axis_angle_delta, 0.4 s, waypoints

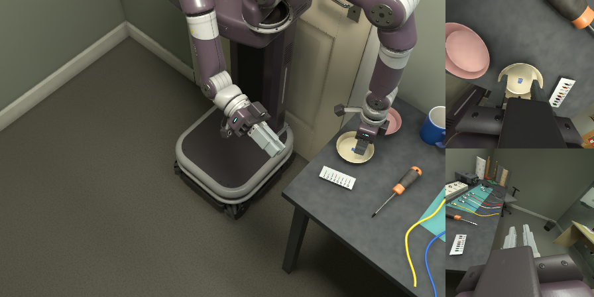R 301 427 258, 13 98 -16, 82 -1 57, 16. L 16 527 49, 0 1 -100, 95 31 1, 50. Camera 783 758 1224, -35 -38 -86, -68 73 -4

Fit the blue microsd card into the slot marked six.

right position: 0.0 0.0 0.0
left position: 0.5 0.1 -3.6; gripper: 2.0
